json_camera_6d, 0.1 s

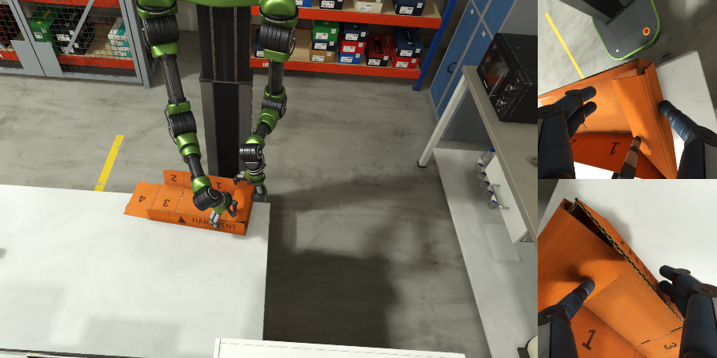R -187 164 1748, 0 59 81, -70 58 -42, 89, tips 0 -54 146, 12 51 147, -12 51 147. L -101 42 1811, -36 46 81, 75 67 -4, 86, tips 0 53 145, 12 -50 147, -12 -51 147. Base. Camera 2354, 5 -63 -77
{"right": {"position": [-0.187, 0.164, 1.748], "rotation": [0.712, 0.567, -0.415, -0.702, 0.577, -0.416], "gripper": 0.089, "thumb": [0.000, -0.054, 0.146], "index": [0.012, 0.051, 0.147], "middle": [-0.012, 0.051, 0.147]}, "left": {"position": [-0.101, 0.042, 1.811], "rotation": [0.561, -0.591, 0.580, 0.745, 0.665, -0.043], "gripper": 0.086, "thumb": [0.000, 0.053, 0.145], "index": [0.012, -0.050, 0.147], "middle": [-0.012, -0.051, 0.147]}, "base": [0.000, 0.000, 0.000]}

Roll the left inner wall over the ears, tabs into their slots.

{"right": {"position": [-0.187, 0.165, 1.750], "rotation": [0.710, 0.569, -0.415, -0.705, 0.571, -0.422], "gripper": 0.082, "thumb": [0.000, -0.049, 0.146], "index": [0.012, 0.047, 0.147], "middle": [-0.012, 0.047, 0.147]}, "left": {"position": [-0.095, 0.033, 1.820], "rotation": [0.768, -0.443, 0.463, 0.579, 0.789, -0.205], "gripper": 0.087, "thumb": [0.000, 0.053, 0.145], "index": [0.012, -0.051, 0.147], "middle": [-0.012, -0.051, 0.147]}, "base": [0.000, 0.000, 0.000]}
